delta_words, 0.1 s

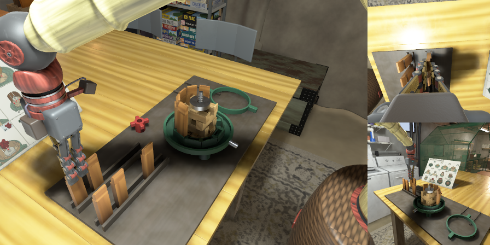R -222 430 366, 0 100 0, -84 0 55, 9. Camera 558, 1 63 78, 100 -2 0

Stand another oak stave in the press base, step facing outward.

R up 3 close 9
